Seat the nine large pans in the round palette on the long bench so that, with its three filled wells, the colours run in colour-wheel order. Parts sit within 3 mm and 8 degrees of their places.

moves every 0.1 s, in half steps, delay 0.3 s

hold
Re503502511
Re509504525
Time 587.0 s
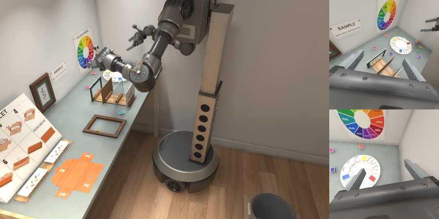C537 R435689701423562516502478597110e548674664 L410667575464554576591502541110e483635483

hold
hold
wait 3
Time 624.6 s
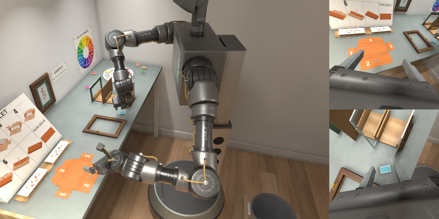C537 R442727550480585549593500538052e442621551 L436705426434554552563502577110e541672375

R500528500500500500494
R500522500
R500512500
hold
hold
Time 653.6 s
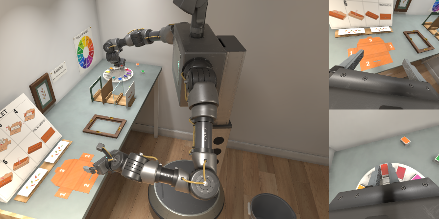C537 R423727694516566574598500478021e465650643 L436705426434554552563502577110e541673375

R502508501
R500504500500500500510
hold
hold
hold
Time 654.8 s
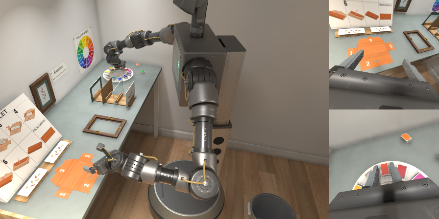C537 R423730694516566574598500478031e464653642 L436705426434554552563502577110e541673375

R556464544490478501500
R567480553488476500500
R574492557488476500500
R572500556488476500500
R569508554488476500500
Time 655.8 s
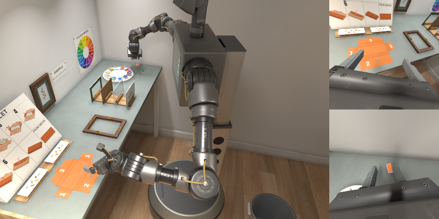C537 R449722713493576565599499511040e503633673 L436705426434554552563502577110e541673375

hold
hold
hold
hold
R500512500499500502500
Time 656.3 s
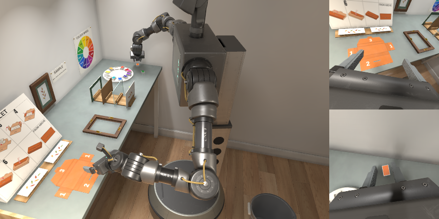C537 R451727715491577563599499515040e506633674 L435705426434554552563502577110e541673375

R503526499
R503532499
R500528500500498500494
R500520500
R500512500
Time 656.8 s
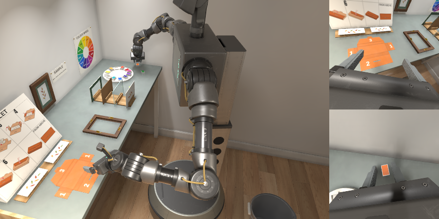C537 R451730715491577563599500515040e506634673 L436705426434554552563502577110e541673375

hold
hold
R500500500500500500484
hold
hold
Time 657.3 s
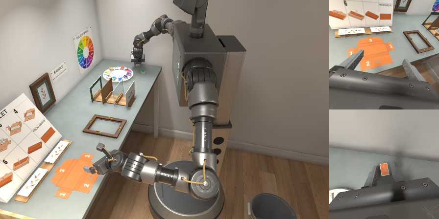C537 R451734715490577562599500516034e504636673 L436705426434554552563502577110e541673375

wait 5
R501500498
hold
hold
hold
R500484500500500500504
R498464499
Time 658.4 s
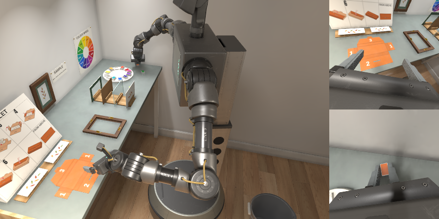C537 R451734715490577562599500516021e504636673 L436705426434554552563502577110e541673375

R488444493500498500500
R472436485500496500500
R449442472500494500500
R429454463502492501500
R417474456502492501500
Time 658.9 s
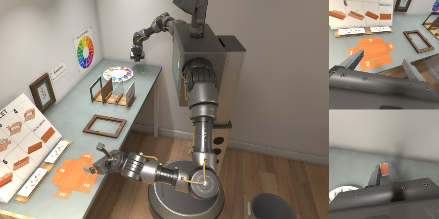C537 R449724713489578562599500517021e506632674 L436705426434554552563502577110e541673375

R412488452500492500500
R411498451500492500500e431518469
R412504452500492500500e429520463
R417508456502492501500
R425518459500494500500
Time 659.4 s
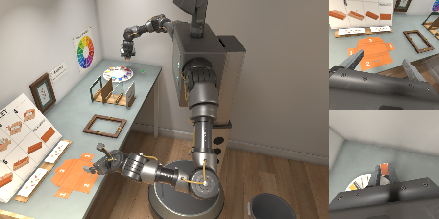C537 R430718704485577561597500523021e498635671 L436705426434554552563502577110e541673375

R446528470500496500500
R467534482500496500500
R486528492
R496516498
hold
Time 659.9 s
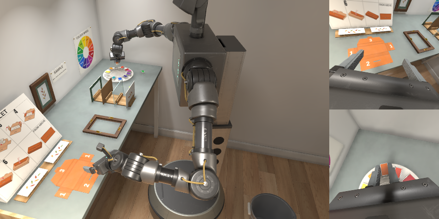C537 R412722694482577561596500529021e481641661 L435705425434554552563502577110e541673375

hold
hold
R501508498
R501514498
R501518498
R500518500
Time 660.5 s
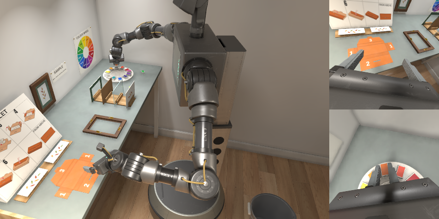C537 R411725694481577561596500529021e479643659 L436705426434554552563502577110e541673375

R500516500
R498512499
R500508500
R500506500500498500510
hold
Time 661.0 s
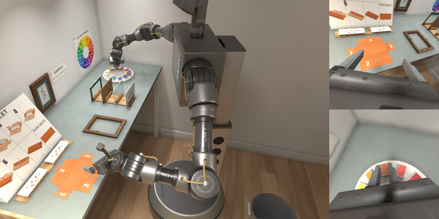C537 R411730693481577561596500529021e479645658 L436705426434554552563502577110e541673375

R500502500
hold
hold
hold
R500480500
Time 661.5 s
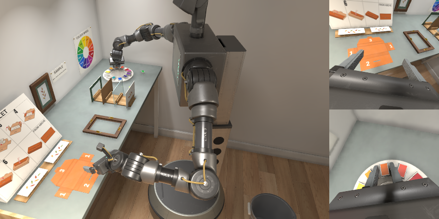C537 R411731693481577560595500530031e479646658 L436705426434554552563502577110e541673375

R507462499
R530448496500498500500
R557448492498496499509
R581458490498496499500
R601474487498496499500
R608486486498496499500
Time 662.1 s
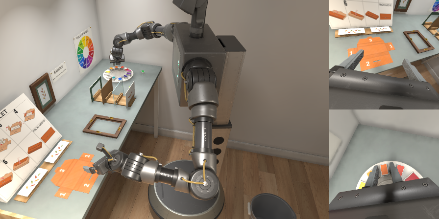C537 R413725693480577560595500531031e482642661 L435705426434554552563502577110e541673375

R609494485496494498500
R612502484497494496500
R609508485497496496500
R604516484496496498500
R596522487498496499500
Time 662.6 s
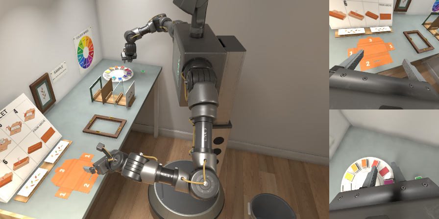C537 R437718689478578558594501535040e502633672 L436705426434554552563502577110e541673375

R571530491498496499500
R544536495
R520532497498498499500
R505520498
R500508500
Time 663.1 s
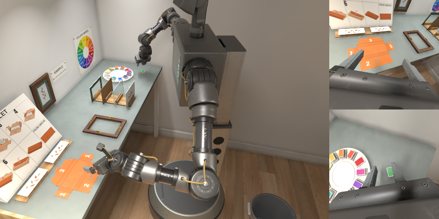C537 R462722685476579556592500539040e516625677 L436705426434554552563502577110e541673375

hold
hold
hold
hold
R499512502
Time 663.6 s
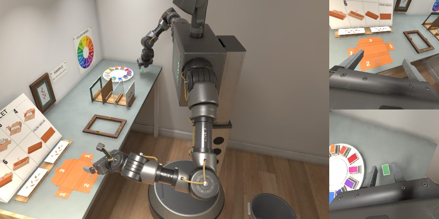C537 R464727685476580555592500540040e516626677 L436705426434554552563502577110e541673375

R501526503
R502532501
R500530500498500499494
R500522500
R500512500
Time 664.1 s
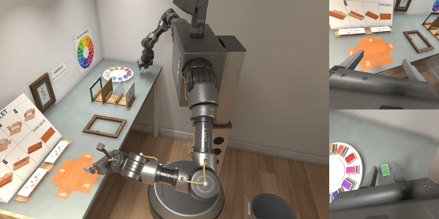C537 R464730685476580556592500540040e516627676 L436705426434554552563502577110e541673375

hold
hold
R501500498500500500484
hold
R500500500
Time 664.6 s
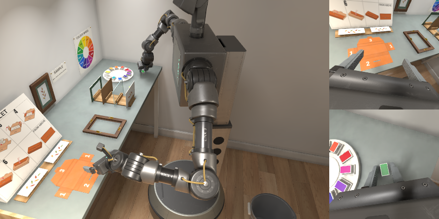C537 R464734685477580555592500540034e514629676 L436705426434554552563502577110e541673375

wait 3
R500484500500498500504
R498468499500494500500
R495458497502484501500
R490458492500472500500
R482458490500466500500
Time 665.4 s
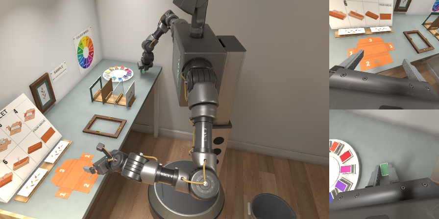C537 R464733685476580555592500540021e515629676 L436705426434554552563502577110e541673375

R473460487499462502500
R464466482499460502500
R460472478500460500500
R456478476500462500500
R455482478500462500500e512496502
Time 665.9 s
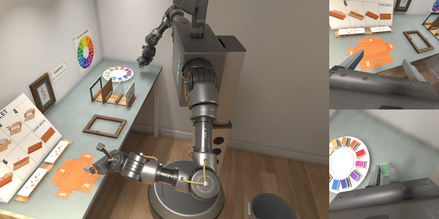C537 R460723683464580548580499561021e523619678 L436705426434554552563502577110e541673375

R455488478499462502500
R453490477499460502500
R456494476500460500500
R454494475500462500500
R453496474500462500500
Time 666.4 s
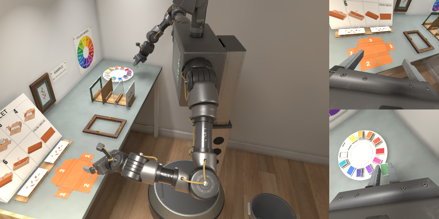C537 R449717677450580533554500584021e526617678 L436705426434554552563502577110e541672375

R454496475500462500500
R456498476500462500500
R454498475499462502500
R452500476500462500500
R452500476500462500500
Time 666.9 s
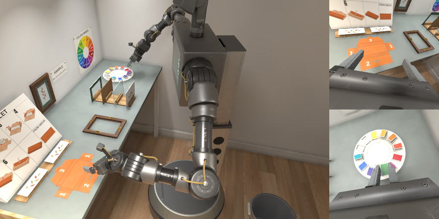C537 R437716671442580513522500598021e523618678 L436705426434554552563502577110e541672375

R453500477500462500500
R454502475500462500500
R454504475500462500500
R454504475500462500500
R453504477500462500500
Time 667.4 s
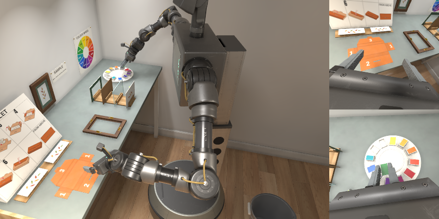C537 R425716665440580493488500599021e517623677 L436705426434554552563502577110e541672375

R453506477500462500500
R453508477500462500500
R456514476500462500500
R458518477500464500500
R463520480502466501500
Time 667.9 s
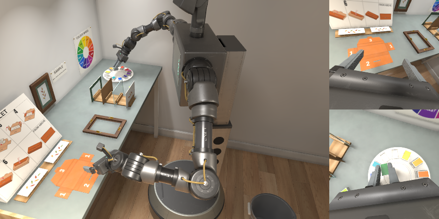C537 R413717659447580473454500589021e505631674 L436705426434554552563502577110e541672375

R474524486502474501500
R484526491500482500500
R493522496500490500500
R498516499
hold
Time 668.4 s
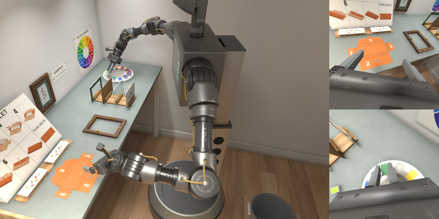C537 R403722654457580458430499571021e488638666 L435705426434554552563502577110e541672375

hold
hold
R500500500
hold
R499504502
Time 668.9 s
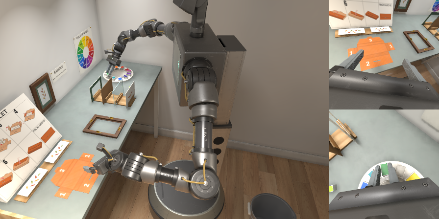C537 R402726653459580456427499568021e485640663 L436705426434554552563502577110e541672375

R499510502
R499516502498500499500
R499518502
R499518502
R500514500
R501510498
R500506500
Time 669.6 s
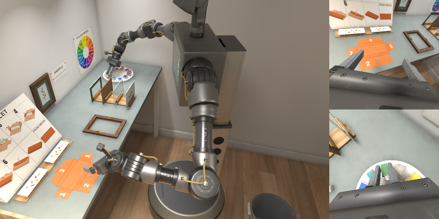C537 R402729654459580456427500568021e483642662 L436705426434554552563502577110e541672375

R500502500500500500510
hold
hold
hold
R500500500
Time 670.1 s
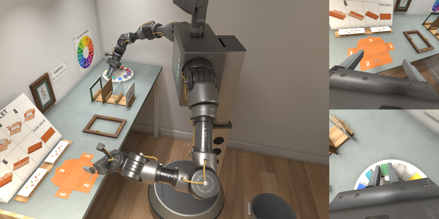C537 R402731654459580455426500568022e482644661 L436705426434554552563502577110e541672375

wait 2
R500482500
R506462497
R526446482
R551446466500496500505
R573458451
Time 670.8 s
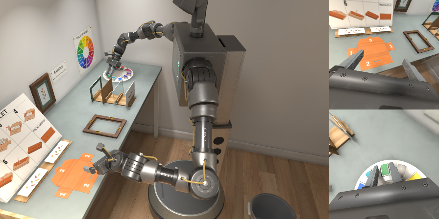C537 R402729654459580456427500568031e483643661 L435705426434554552563502577110e541672375

R586474442500496500510
R592486436500494500500
R592494436500494500506
R594502433498494499500
R593506435498496499505
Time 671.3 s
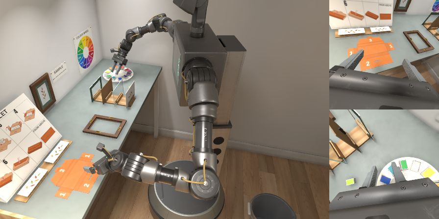C537 R420718641460580455425499566041e503632673 L436705426434554552563502577110e541672375

R589514437498496499500
R580522446500496500500
R559532459499496502500
R537538475
R516530488498498499500
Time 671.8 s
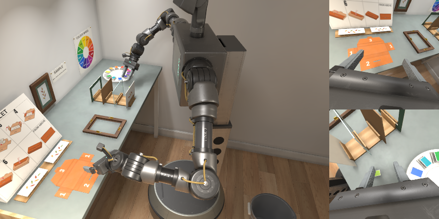C537 R441720626462580454422500563052e513627676 L436705426434554552563502577110e541672375

R505520496
hold
hold
hold
R501512503
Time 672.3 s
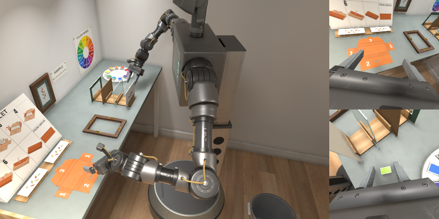C537 R447727621463580453421500562052e514628676 L435705426434554552563502577110e541672375

R501526503
R502532501500498500500
R500530500500498500494
R500520500
R500512500
